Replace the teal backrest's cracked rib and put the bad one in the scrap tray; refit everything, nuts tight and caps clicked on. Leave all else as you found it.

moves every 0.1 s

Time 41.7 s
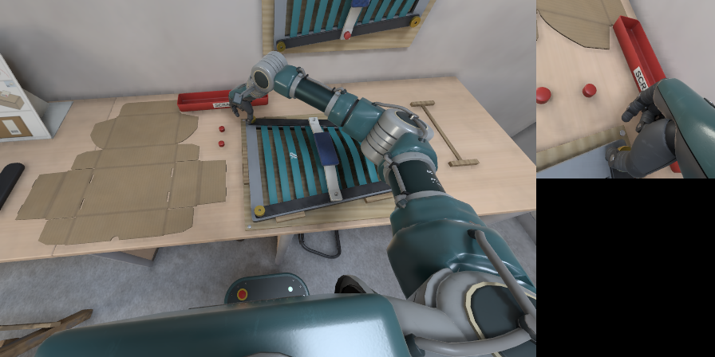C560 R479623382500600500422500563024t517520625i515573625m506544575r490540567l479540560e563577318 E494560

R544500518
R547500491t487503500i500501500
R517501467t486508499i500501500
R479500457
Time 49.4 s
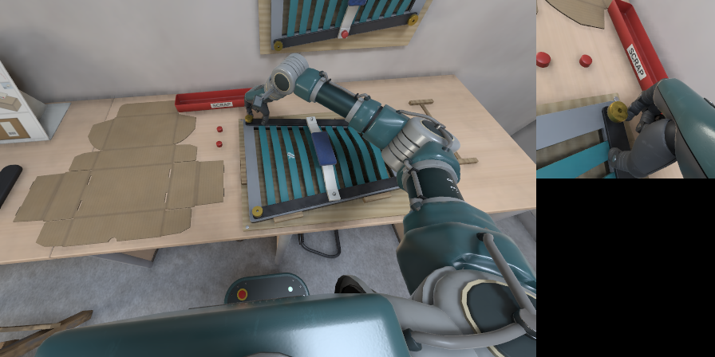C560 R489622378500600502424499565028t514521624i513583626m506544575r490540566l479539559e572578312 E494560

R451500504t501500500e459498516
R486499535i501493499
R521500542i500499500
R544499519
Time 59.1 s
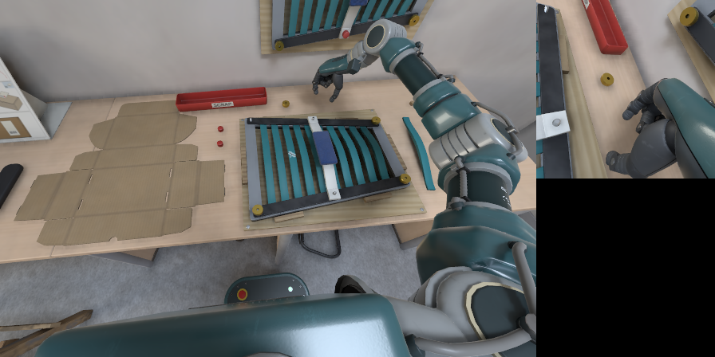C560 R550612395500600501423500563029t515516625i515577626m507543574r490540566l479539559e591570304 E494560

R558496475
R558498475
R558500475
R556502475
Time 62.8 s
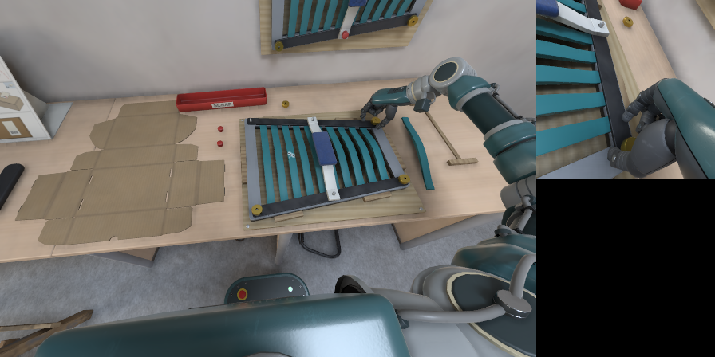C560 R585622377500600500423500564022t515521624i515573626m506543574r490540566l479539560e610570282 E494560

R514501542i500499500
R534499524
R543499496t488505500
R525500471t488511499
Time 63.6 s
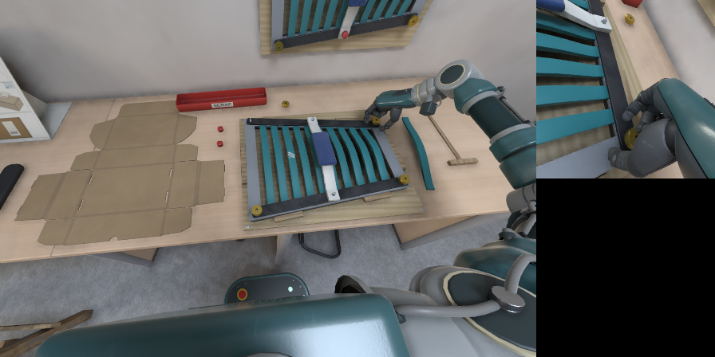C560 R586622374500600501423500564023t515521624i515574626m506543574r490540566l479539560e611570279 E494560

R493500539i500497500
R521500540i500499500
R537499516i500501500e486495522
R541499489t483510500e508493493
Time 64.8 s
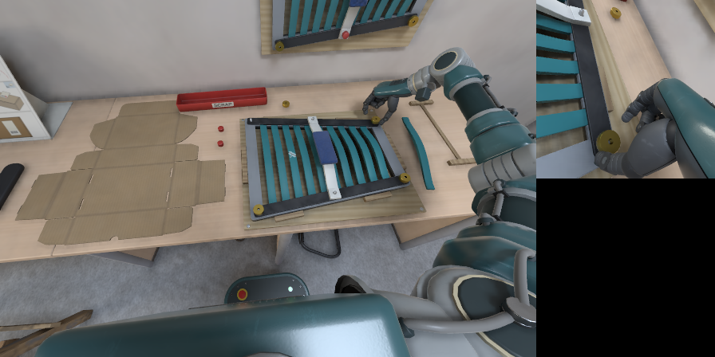C560 R593622385500600500423500564028t521515625i515572625m506543574r490540566l479539560e603572292 E494560

R534500481t490511500
R508499460t496504500
R479497457e530491456
R459498480t498500500
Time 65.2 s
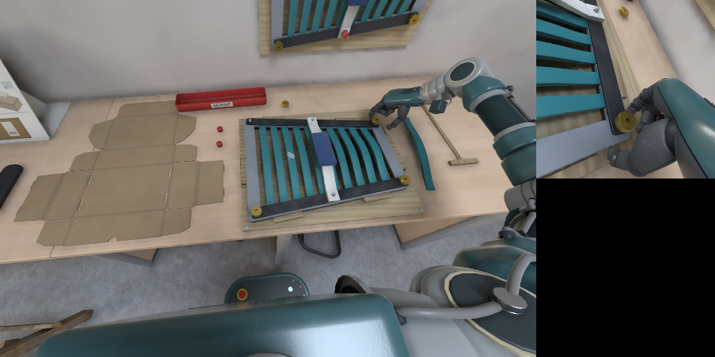C560 R594622374500600501423499564028t515521625i512585626m506543574r490540566l479539560e610570279 E494560

R457499508i503486500
R482499534
R512501542i500499500
R533499526
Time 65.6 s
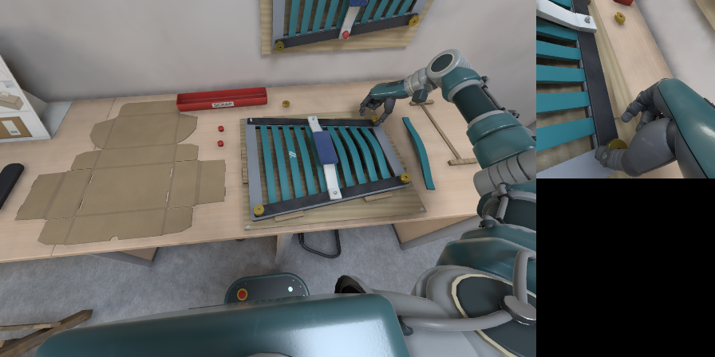C560 R589622384500600499423500564033t531511625i515573626m506543574r490540566l479539560e605572290 E494560

R542499499
R527500474t489510499
R499498458t498503499
R471497462t500501500
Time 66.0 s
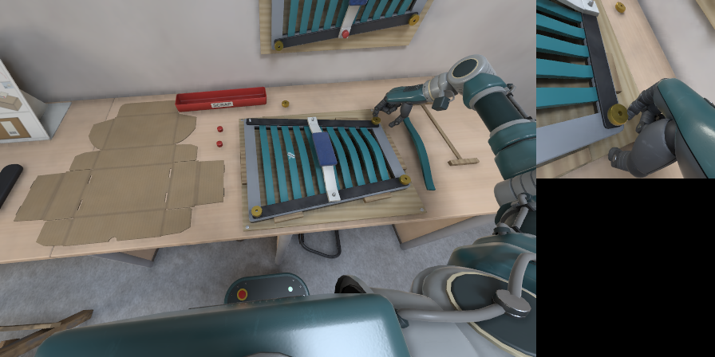C560 R595621374500600501424499565028t514521624i512585626m506543574r490540566l479539560e608571282 E494560

R456498487
R464498516t501499500i503487499e486505521
R490500539i500497500
R517501541
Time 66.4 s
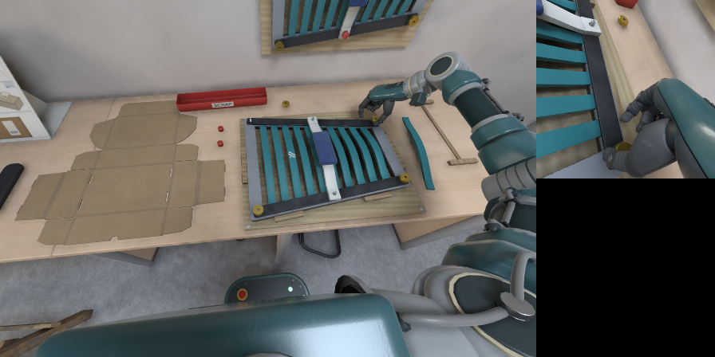C560 R587622382499600499423500564028t526515625i516572626m506543574r490540566l479539560e607572287 E494560

R523500515i499501500
R514499487t488510500
R503499475t492511499
R500497483t497503500
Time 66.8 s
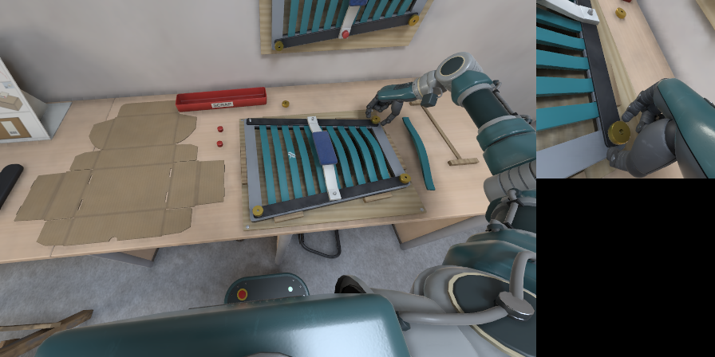C560 R592622379500600500423500564022t515522624i515573625m506543574r490540566l479539560e606572286 E494560

Rt499500500
hold
R499499500
hold
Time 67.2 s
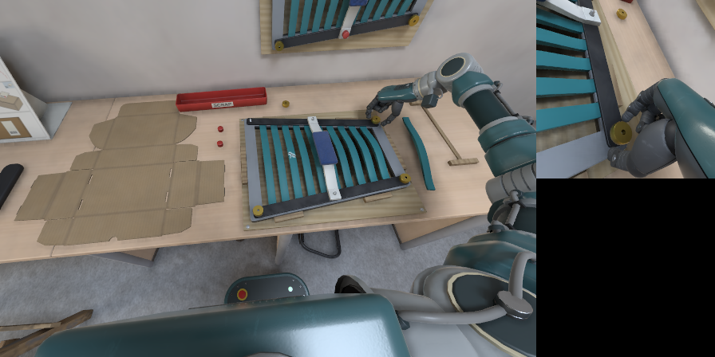C560 R592622378500600500423500564022t515521624i515573625m506543574r490540566l479539560e607572285 E494560

R505498500500499500500
R520499503
R522499499
R501499481
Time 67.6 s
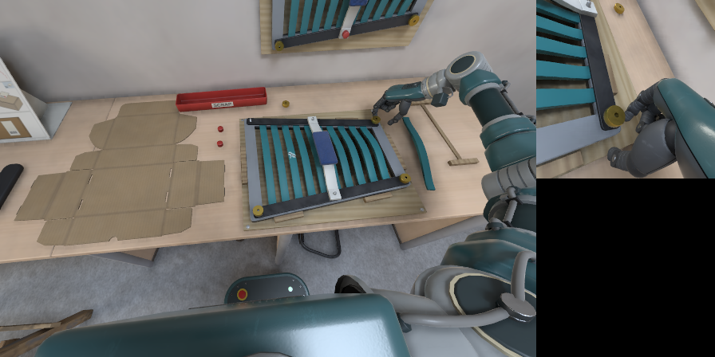C560 R598622378499600500422499563024t515521624i514575626m506543574r490540566l479539560e606572286 E494560

R477498467
R460499482500499499500i502495500
R460499510i503488499e490503514
R483500536i501497500
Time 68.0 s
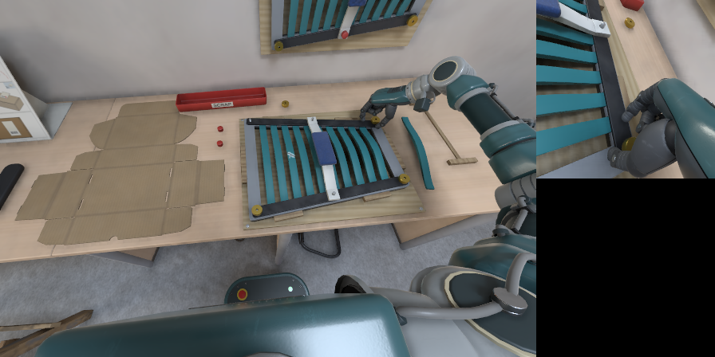C560 R585621375500600500422500563022t515521624i515573625m506543574r490540566l479539560e609572282 E494560

R513500543
R534499523i499501500
R544499496t485506500
R526501472t487512499
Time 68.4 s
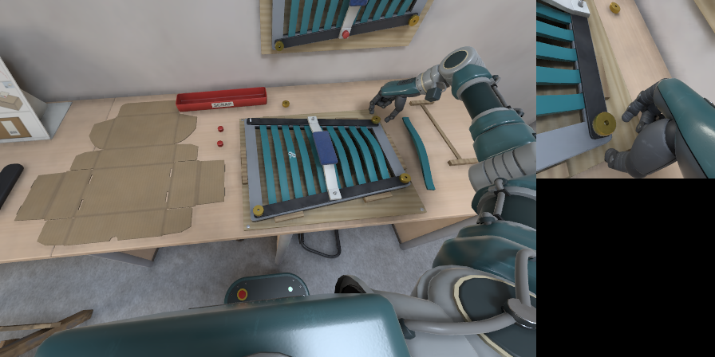C560 R598622382500600500422500563024t517519625i515573625m506543574r490540566l479539560e602572291 E494560

R495499457t497503499
R469497463t499500500
R455498489i502494500
R466498520i502490500
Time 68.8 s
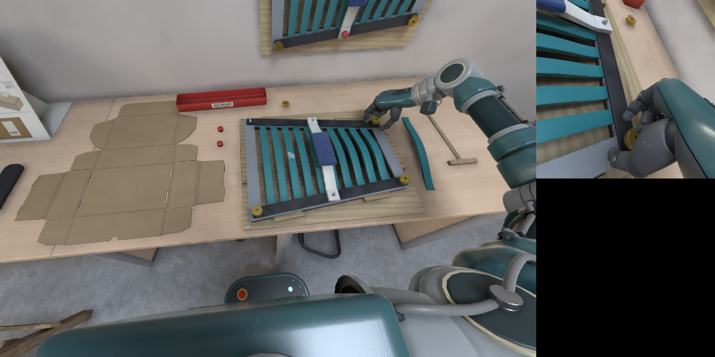C560 R586621374500600501422500563023t515520624i515574625m506543574r490540566l479539560e611571280 E494560

R493500540i500498500
R521500540
R538499515e487493520
R541499489t486510500
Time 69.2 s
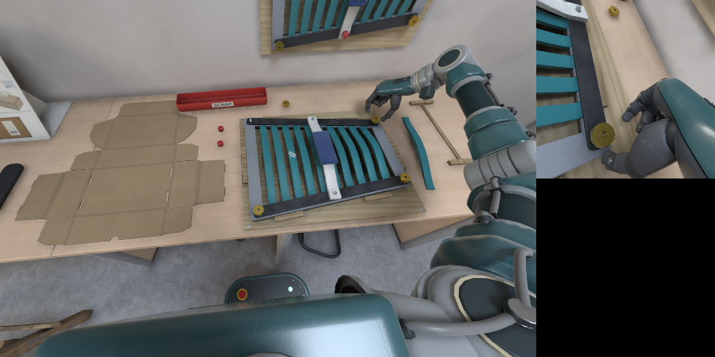C560 R595622384500600500422500563026t517517625i515573625m506543574r490540566l479539560e601572293 E494560

R517500464t493508499
R487498455t498502500
R464498471
R455499499i503488499
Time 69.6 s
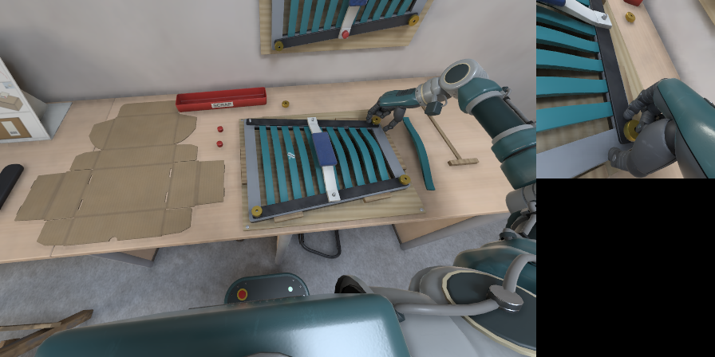C560 R589621372501600501422500563024t514521624i515576626m506543574r490540566l479539560e611571279 E494560

R474498528
R503500542i500498500
R527500534
R540500507t490504499i499500500
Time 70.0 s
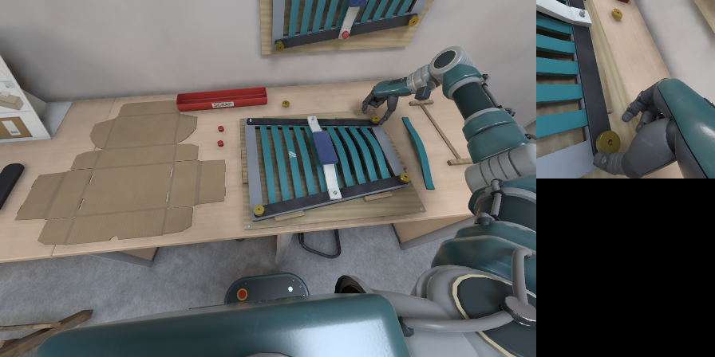C560 R592621386500600500423500563029t521514625i515573625m506543574r490540566l479539560e602573292 E494560

R534500481t487513499
R509499460t497504499e531494459
R480497457t499501500e530492456
R460498479t500499500
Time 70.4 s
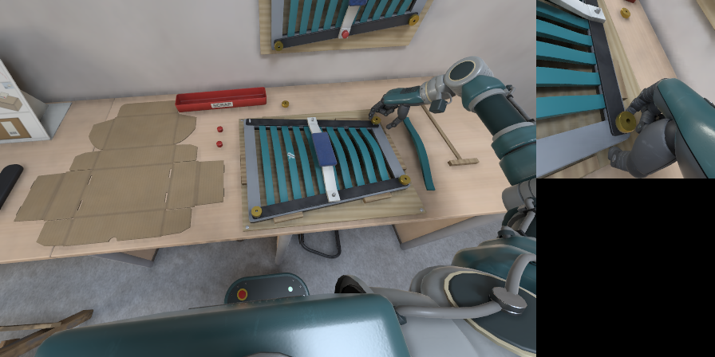C560 R592622372500600500422500563025t515521624i513580625m506543574r490540566l479539560e610571279 E494560

R457499508i503487500
R481499534i501496500
R511501543i500499500
R533499526
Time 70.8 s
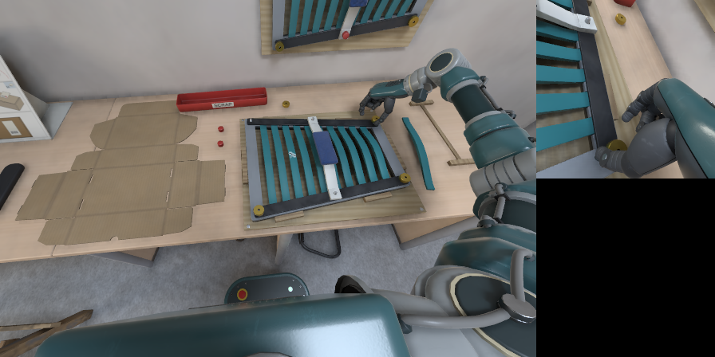C560 R587622383500600499422501563028t529515624i515573625m506543574r490540566l479539560e604573290 E494560

R542500499t486506500
R526501473t491510499
R499498457t498503500
R472497462
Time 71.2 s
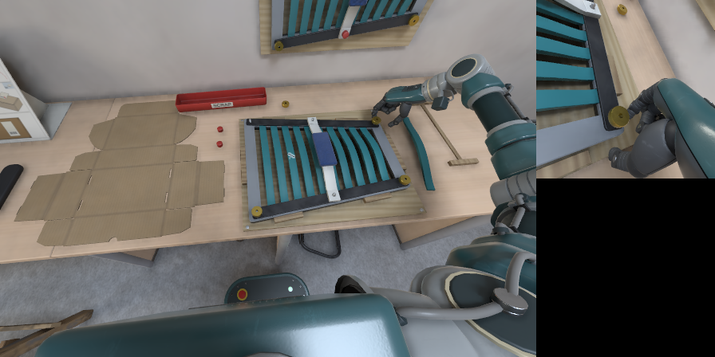C560 R594621374500600501422500563027t514521624i513583626m506543574r490540566l479539560e608572282 E494560

R457499488i502494500e505499492
R465499518t501499500i502490499
R490499539i501498500
R518500541
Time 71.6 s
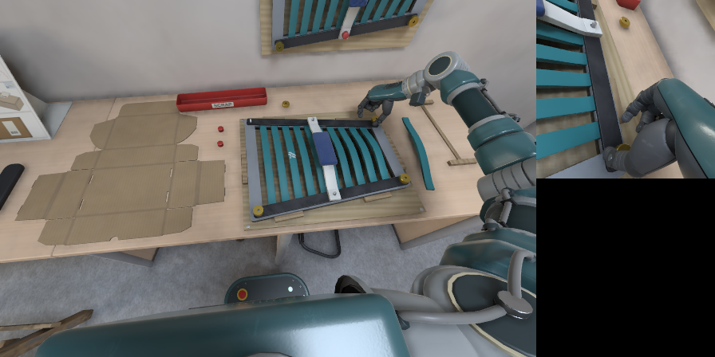C560 R586622382500600499422500563026t527517624i516573625m506543574r490540566l479539560e606573287 E494560

R537499518t494502500i499501500
R543500491t486506501
R520501467t490509499
R490498456t497503499
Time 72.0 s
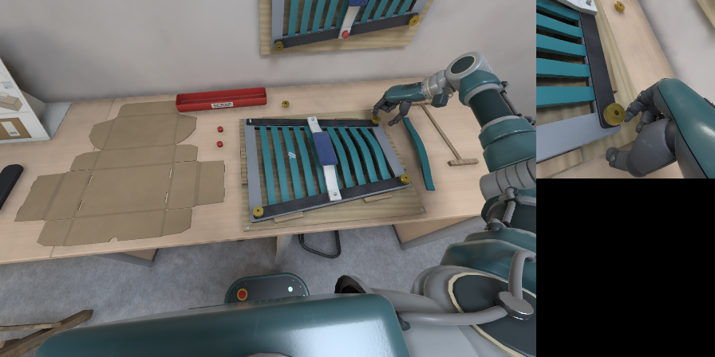C560 R597622377500600500422500563024t515521624i514577625m506543574r490540566l479539560e605573286 E494560

R466497469t498501499
R457499497t501499500i503490500e499502501
R472498526e481506529
R500500541i500498500e470505543
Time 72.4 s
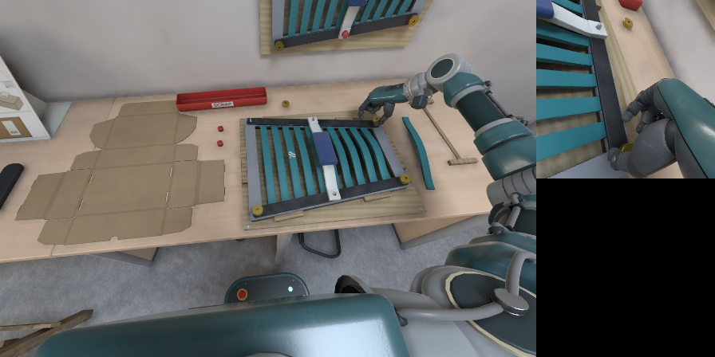C560 R585621379500600500422500563024t518519624i516573626m506543574r490540566l479539560e608573284 E494560

R525499535i499500500
R539499510t494503500
R536500484t487513500
R511500462t495505500
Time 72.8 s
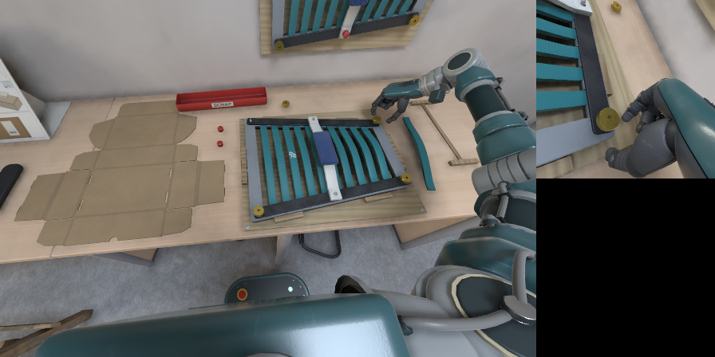C560 R598622380500600500422500563023t517520625i515573626m506543574r490540566l479539560e603572289 E494560

R482497455t497501500
R462498477t499500500i501498500
R459500506i503489500
R478500534i501497500
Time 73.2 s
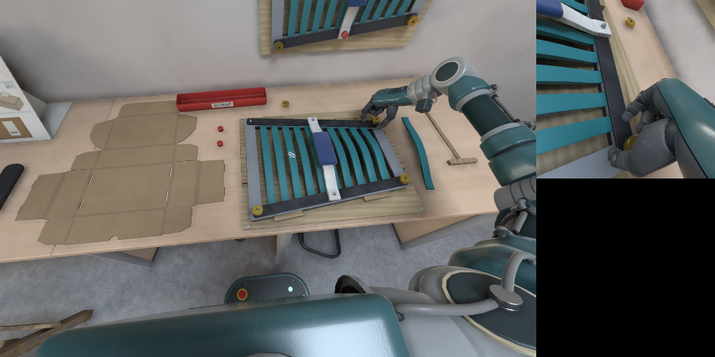C560 R584621376500600500422500563022t515521625i516573626m506543574r490540566l479539560e609573281 E494560

R508500542
R531498528
R543499501t490503500i499500500
R532500478t487512500e518494479
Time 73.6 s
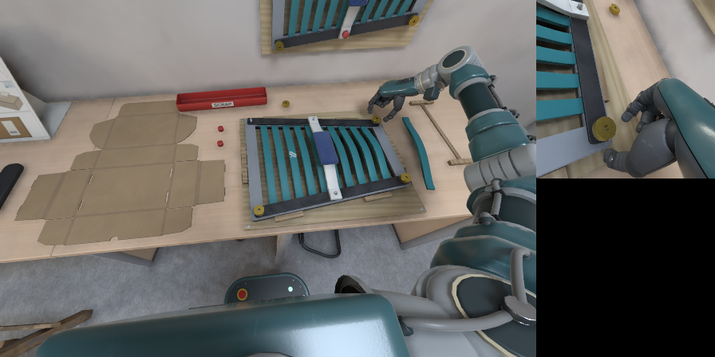C560 R597622383500600500422500563024t518519625i515573626m506543574r490540566l479539560e602573292 E494560

R503500459t495504499
R474497460t497501500
R458498485t498500500
R463498515i502491499
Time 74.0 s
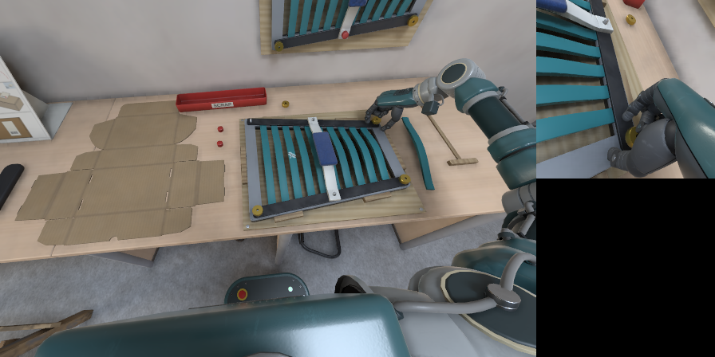C560 R587621374501600501422500563023t515521625i515574626m506543574r490540566l479539560e611572279 E494560

R487500537i501498500
R515500542i500499500
R524499519
R517499488t487503500
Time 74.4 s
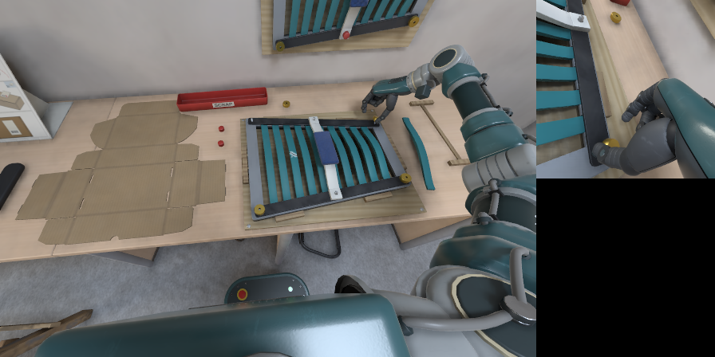C560 R590621384500600499422500563024t533520624i515573626m506543574r490540566l479539560e602574293 E494560

R510503476t484504500
Rt487502500
Rt493501500
Rt497500500
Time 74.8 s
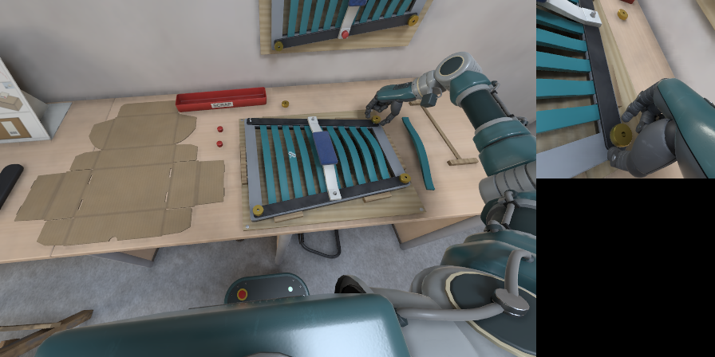C560 R591622379500600500422500563022t514521624i515573626m506543574r490540566l479539560e606574285 E494560

hold
hold
R500499498
R500499498
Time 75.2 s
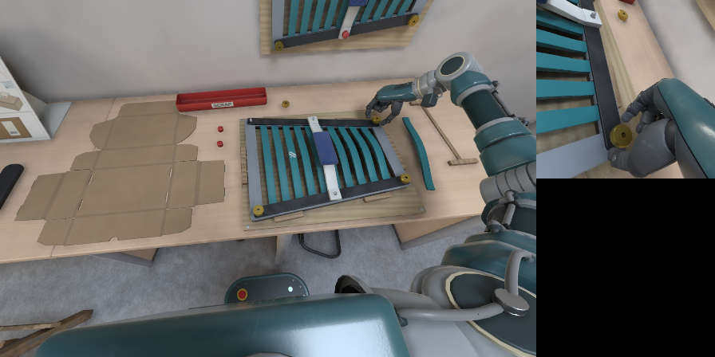C560 R591621379500600500422500563022t514521624i515573626m506543574r490540566l479539560e606574285 E494560

hold
hold
R499486498
R499474498
R500466499e503486502
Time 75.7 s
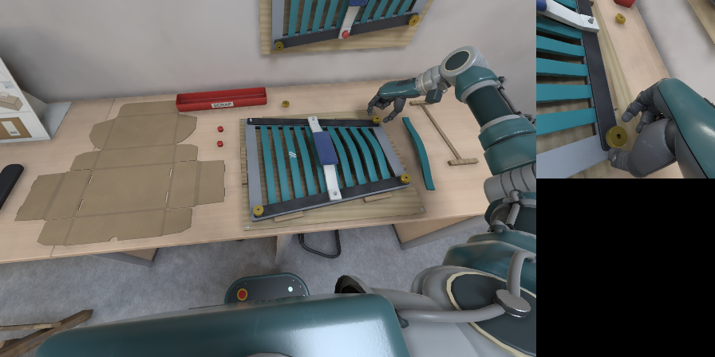C560 R591616378500600500422500563022t514521624i515573626m506543574r490540566l479539560e607572285 E494560

R499470499
R499479499
hold
hold
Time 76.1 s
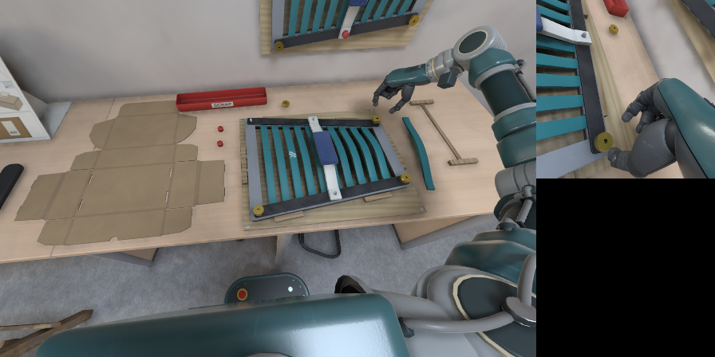C560 R591608378500600500422500563022t514521624i515573626m506543574r490540566l479539560e608568285 E494560

hold
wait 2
R498499500
hold
hold
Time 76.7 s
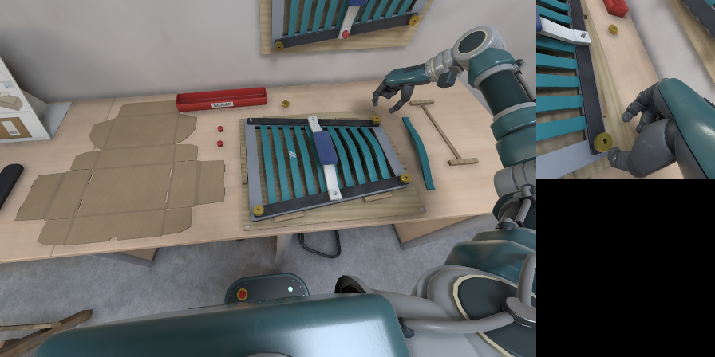C560 R591608379500600500422500563022t514521624i515573626m506543574r490540566l479539560e607569286 E494560

hold
Ri500501500
Rt500496501i500505501m500500504
Rt500486502i500516501m499502519
Rt500476500i502524500m499522541
Rt501474498i507524498m499555544
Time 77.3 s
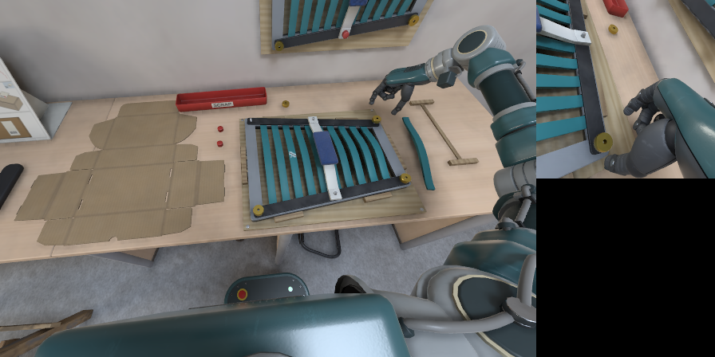C560 R591608379500600500422500563046t514507626i516590627m505546597r490540566l479539560e608569286 E494560

Rt501481498i507515498m501553529
Rt501489498i506508498m501535508
Rm501517500
Rt500499500
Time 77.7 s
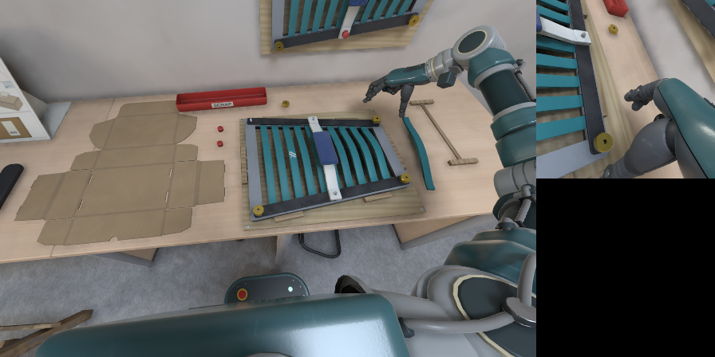C560 R591608379500600500422500563096t515488623i524605624m506601626r490540566l479539560e608569286 E494560

hold
R492496494500497500500t500507501i500494501m500492500
R481491486500492500500t500511501i500488501m500488500
R469488477500486500500t500511501i500488501m500488500
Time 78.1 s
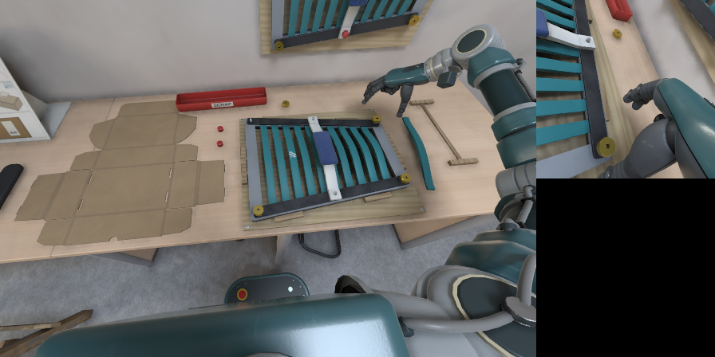C560 R588607376500600500419500559089t516495624i524599626m506598625r490540566l479539560e608568285 E494560

R460489471501482500500t499502500i500499500m501500500
R454492468500480500500t500508501i500498500m500497500r500500499l500500499
R453494467500479500500t500505500i500496500m500496500r500500499l501500500
R453495467500478501500t500504500i500496500m500495500r499500500
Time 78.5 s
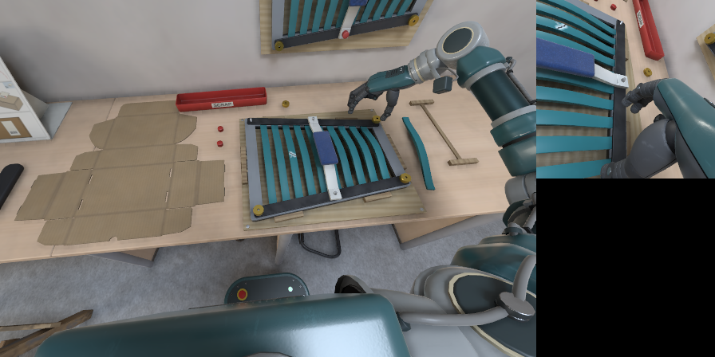C560 R571604365501600501407500536074t515503625i524593626m506592625r490540566l479539559e610569282 E494560

R453497466500478501500t500498500i500501500m500499500r500500501l500500501e499502501
R452498467500479501500t500505500i500498500m500497500r500500499l500500499e498501503
R453500467499479500500t500501500i500499500m500499500r501500500l500499500
R457503470499481500500t500502500i500499500m500498500r500500499l501500500
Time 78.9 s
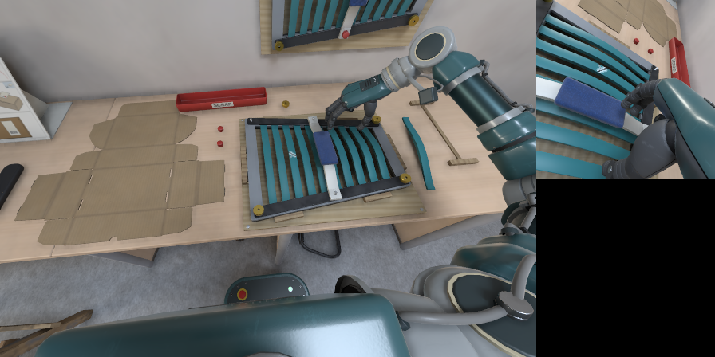C560 R552603352500600501400500506069t515506625i524591626m506589625r490540566l479539559e610569282 E494560

R463507475500484500500t500498500i500499500m500501500r500500501l500500501
R475511482500489501500
R487514491
R497515497
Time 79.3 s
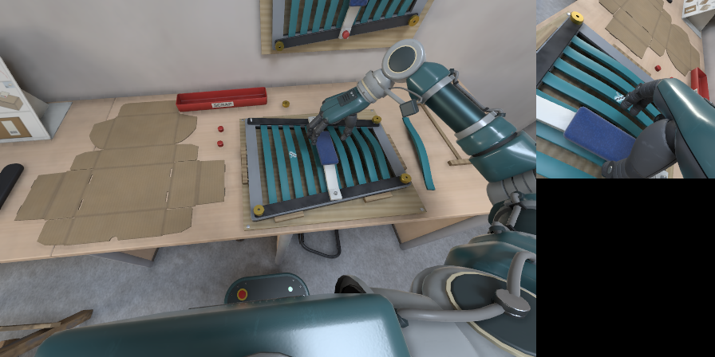C560 R542607344500600500401500490071t515504625i524590626m506590625r490540566l479539560e608573284 E494560

R500515499500500500500
R499514499
R499513499
R499509499
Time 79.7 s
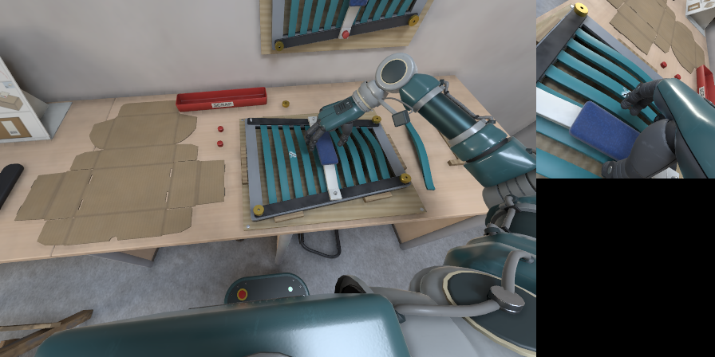C560 R541614344500600500401500490071t515504625i524590626m506590625r490540566l479539560e608575283 E494560

R499505499
hold
hold
hold
R499501501500500499500t500503500i500496500m500495500
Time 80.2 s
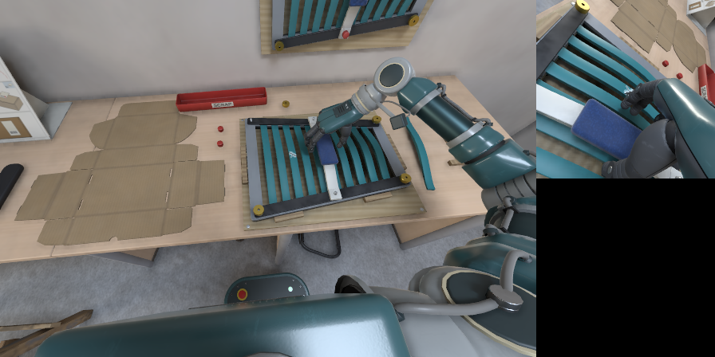C560 R541615344500600500401500490071t515504625i524590626m506590625r490540566l479539560e608575283 E494560

R499503502
Ri500496500m500495500
R499501500t500503500i500496500m500495500
Ri500496500m500495500
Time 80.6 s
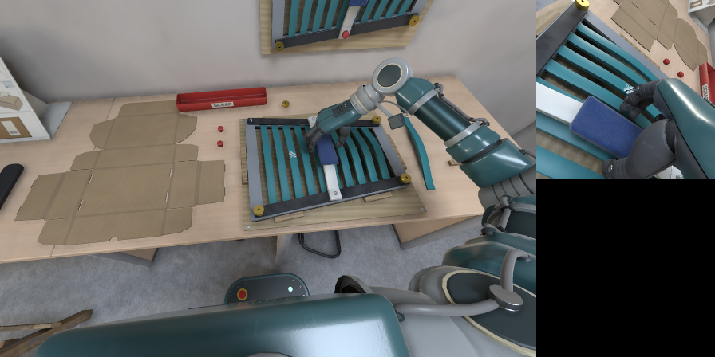C560 R541616345500600500401500490062t515507625i524585626m506584626r490540566l479539560e607576284 E494560

Rt500503500i500496500m500495500
Rt500503500i500495500m500495500
Rt500503500i500495500m500495500
Rt500503500i500495500m500495500
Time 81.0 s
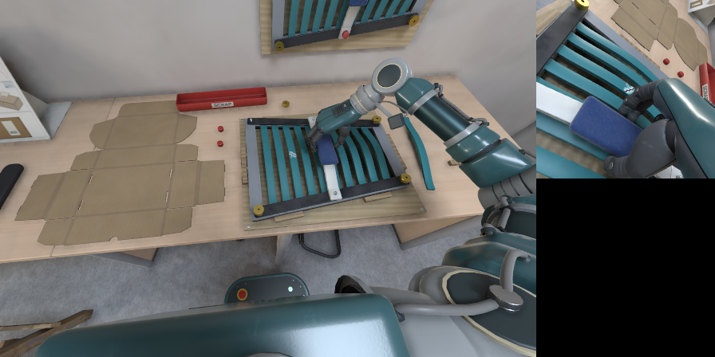C560 R541616345500600500401500490052t515511625i524579626m506577626r490540566l479539560e607576284 E494560

Rt500503500i500495500m500495500
Rt500504500i500494500m500500499
Rt500505500i500497500
Rt500505499m500496499r500500499l500500499
Rt500513498i499493498m500492498r500500497l500500498
Rt501520496i499489497m500488497l501500497
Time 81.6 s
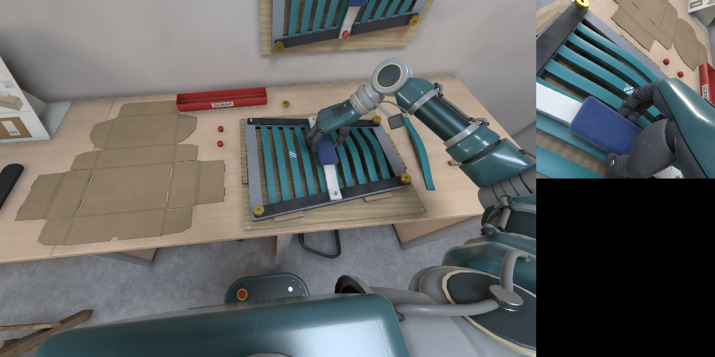C560 R541616345500600500401500490047t515514625i524575626m506575625r490540566l478539559e607576284 E494560

Rt501521496i499488497r500500497
Rt501522496i499487498m500488497r500500497l501501497
Ri499488498r500500497
Rr500500497l500500498
Rr500500497l500500498
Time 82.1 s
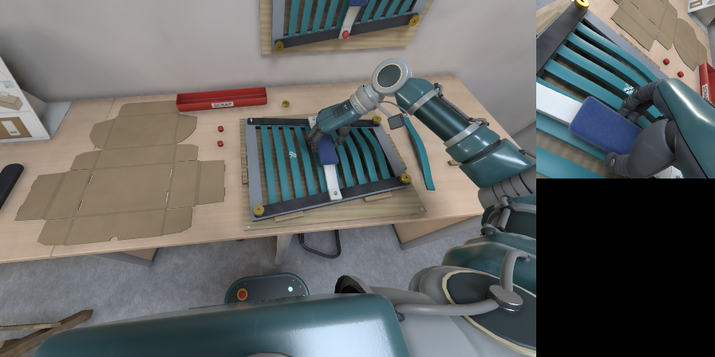C560 R541616345500600500401500490045t515515624i524574625m507574625r490540561l479540555e607576284 E494560

hold
Rm499488497r500501497l500501498
hold
hold
R499497499t502522496r499501499l500501499
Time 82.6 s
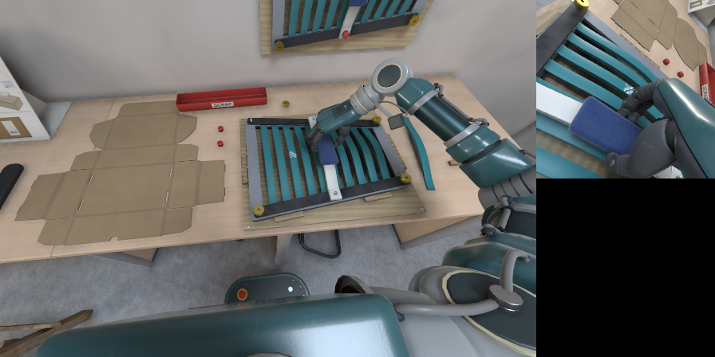C560 R541616345500600500401500490045t515515624i524574625m506574625r491541557l479541552e607576284 E494560

R499494499
R499490499
R500488499r500502499l500501499
R500486499
